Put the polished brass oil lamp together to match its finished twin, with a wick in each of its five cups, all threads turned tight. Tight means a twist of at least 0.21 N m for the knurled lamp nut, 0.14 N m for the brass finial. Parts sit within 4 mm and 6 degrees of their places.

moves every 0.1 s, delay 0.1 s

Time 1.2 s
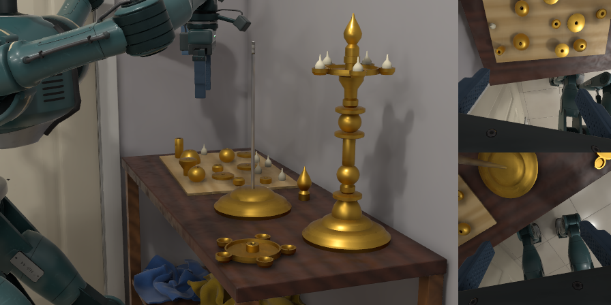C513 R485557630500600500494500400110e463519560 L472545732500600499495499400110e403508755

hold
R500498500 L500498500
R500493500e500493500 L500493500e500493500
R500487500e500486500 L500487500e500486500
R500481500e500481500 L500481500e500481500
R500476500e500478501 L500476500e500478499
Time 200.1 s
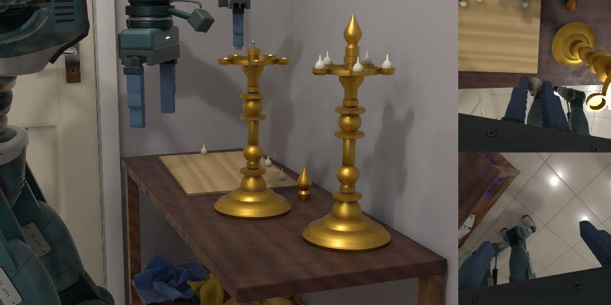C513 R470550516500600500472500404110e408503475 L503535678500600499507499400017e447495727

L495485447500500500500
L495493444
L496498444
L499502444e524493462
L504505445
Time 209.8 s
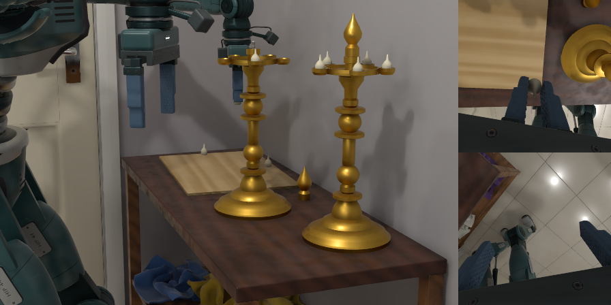C513 R470551516500600500472500404110e408503475 L502567682501600500507500400017e444508729

L470456485500500501497e492483506
L470455485e493485505
L471455482500500501497e498484501
L474457478500500501497e504482496
L482462469500500501497e514482489
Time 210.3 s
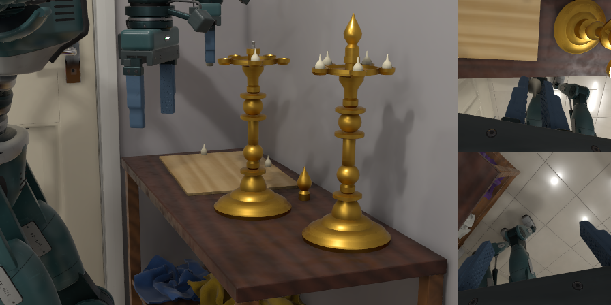C513 R470551516500600500472500404110e408503475 L486543673501600501507501400017e440499732

L493470459499501501497e527482476
L507482452499501501497
L518494450500500501497
L523503453
L523507458
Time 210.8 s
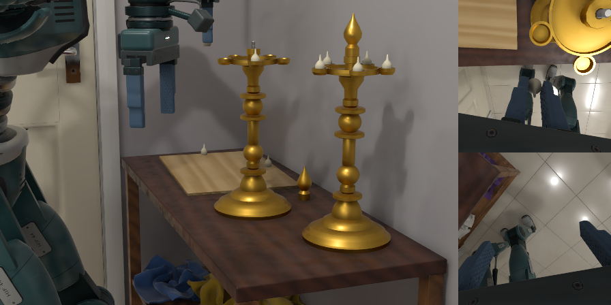C513 R470551516500600500472500404110e408503475 L488533650500600501507501400017e454491719

L520506466
L514505477
L508503488
hold
hold
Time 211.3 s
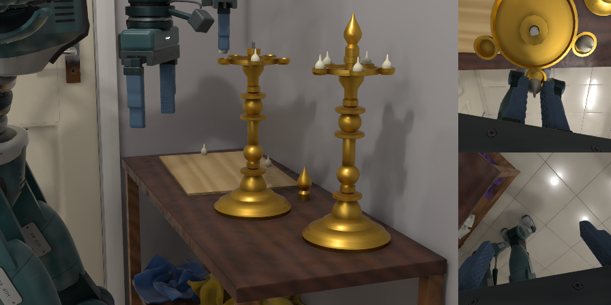C513 R470551516500600500472500404110e408503475 L496535637500600501507501400017e465492705

hold
L501505500
L502509500
L501510500
L500507499
L500505500
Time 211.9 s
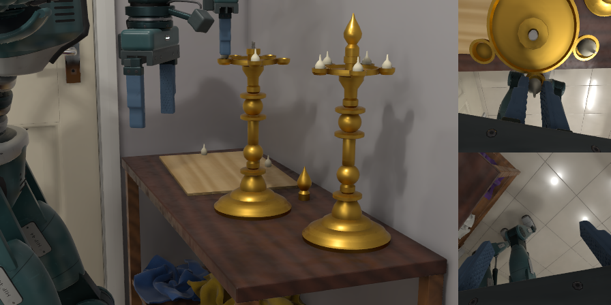C513 R470551516500600500472500404110e408503475 L496538637500600501507501400017e465493705

L500503500500500500513
hold
hold
hold
hold
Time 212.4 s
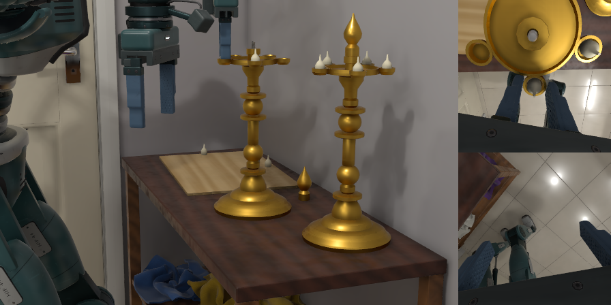C513 R470551516500600500472500404110e408503475 L496540637500600501507501400030e465494705

hold
L500490500
L500479502
L501472510500500499500e494484506
L501473522500499498503
L501487537500498497500
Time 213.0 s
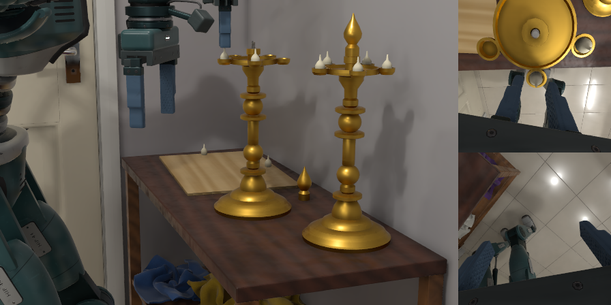C513 R470551516500600500472500404110e408503475 L496532639500600501507501400030e464490706

L501504548500498497500
L502513554501498496500
L502514554501498496500
L503515552501498496500
L504518551501498496500e466510530
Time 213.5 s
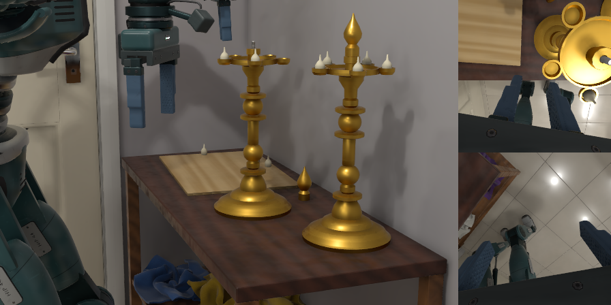C513 R470551516500600500472500404110e408503475 L497533663507600501510500401033e450493723

L506523550501498495500e467509525
L508526547501498495500
L510531544501497495500
L512535541500497496500
L514539537500498496500
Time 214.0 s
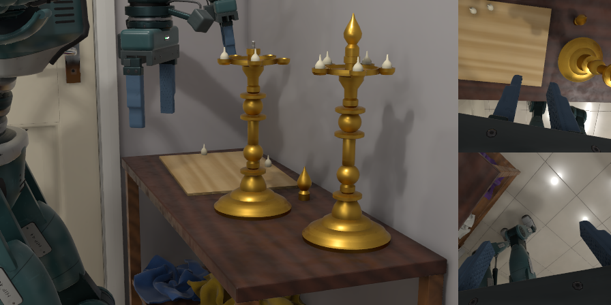C513 R470550516500600500472500404110e408504475 L500546689515599503514501401033e434499736

L515541533501498495500
L515543532501498495500
L516542531501498495500
L516543531501498495500e496510501
L516543531500497495500e501508499
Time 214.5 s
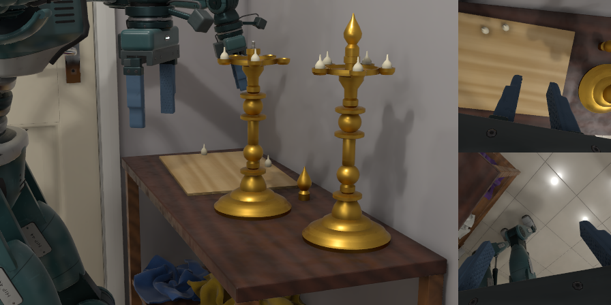C513 R470550516500600500472500404110e408503475 L507568708523597505518500402033e427507739

L516543531500497495500
L516542530501498495500
L515540528501498496500
L513536525500498496500
L510526518
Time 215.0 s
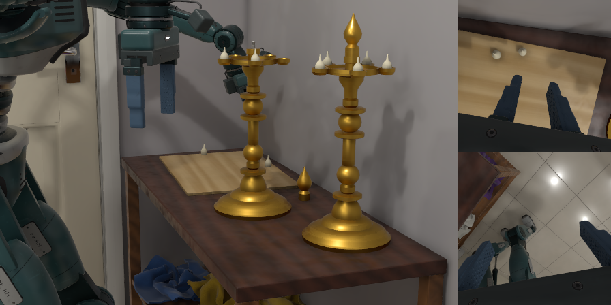C513 R470551516500600500472500404110e408503475 L515590725530595507522500402033e429513737

L507515511500499498500
L505508506
L503505503
L501503502500500499500
hold
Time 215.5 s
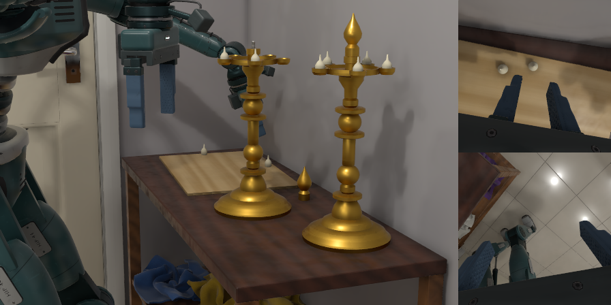C513 R470551516500600500472500404110e408503475 L518599731532594507523500403033e432517736

L500500500
hold
L501501500
L503508500
L506517501
L510528502500499500500
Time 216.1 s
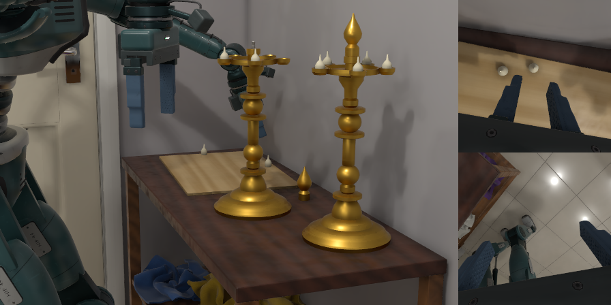C513 R470550516500600500472500404110e408503475 L519600731533594507523499403033e432517735

L513535503501499500500
L511533502
L508525502
L506515502
L504509500
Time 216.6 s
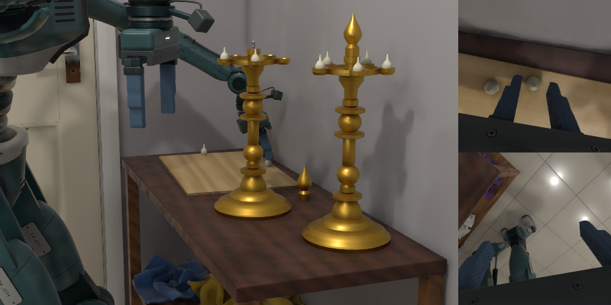C513 R471551516500600500472500404110e408503475 L524616732533594508524500403033e440526728

L502504500
hold
hold
L500500500500500500482
hold
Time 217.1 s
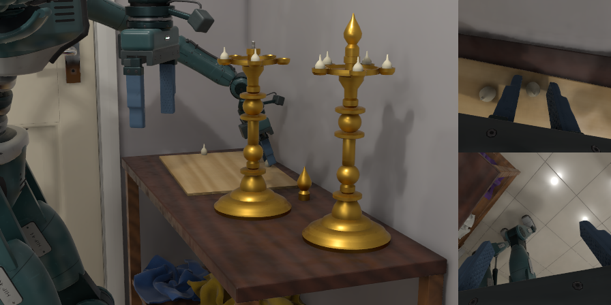C513 R470551516500600500472500404110e408503475 L525618732533594508524500403033e442528726

hold
hold
L500500500500500500496
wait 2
L499489500e498490505
L500476499
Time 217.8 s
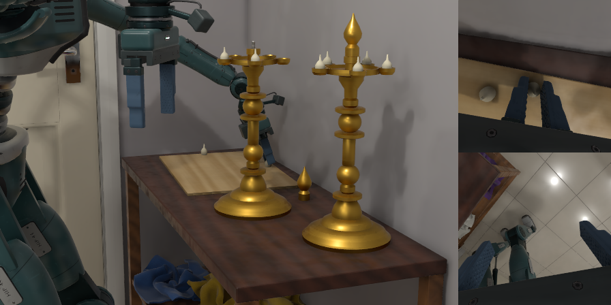C513 R470551516500600500472500404110e408503475 L525618732533594508524500403017e442528726

L502464490
L503459479500501500500
L505457470500502500500
L506458466500502500500
L507458464499502500500
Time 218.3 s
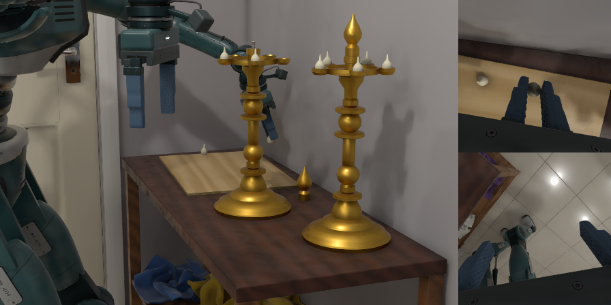C513 R470551516500600500472500404110e408503475 L527598723534594508522500403017e439519731

L507458464499503500500e509482498
L507459463
L507459463500502501500
L507459464500502501500
L507459464500502500500
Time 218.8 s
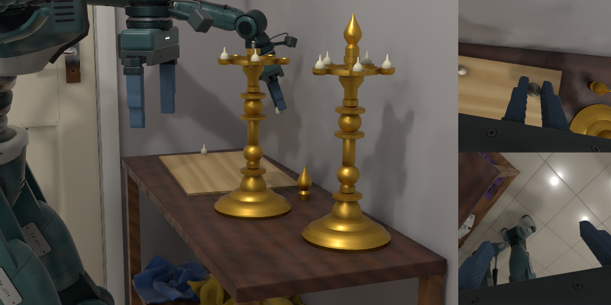C513 R470551516500600500472500404110e408503475 L531575704534594506519500402017e443510730

L507459464500502500500
L507459463500503500500
Re501500500 L507459463e518482484
L507459464500502500500e518480482
L507459464500502500500
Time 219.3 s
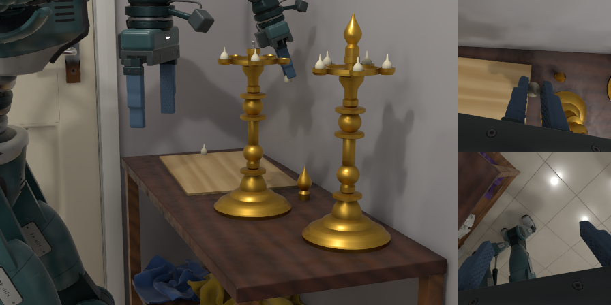C513 R470550516500600500472500404110e408503475 L535553684534594505515500401017e451503723

L506460462500502500500
L503464459500502500500
L499469456500503500500
L492478451500503500500
L487487449500503500500e513488476
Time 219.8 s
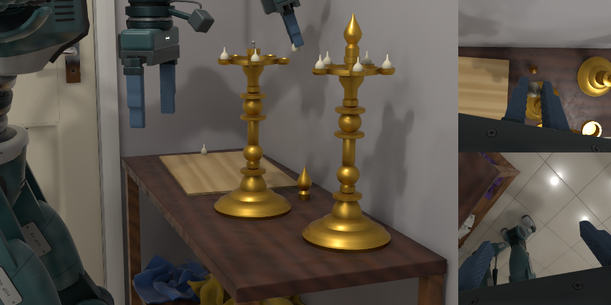C513 R470551516500600500472500404110e408503475 L536534662534594504511500401017e461494712

L483497451
L482503455500502500500
L485506466
L490505478
L494503490
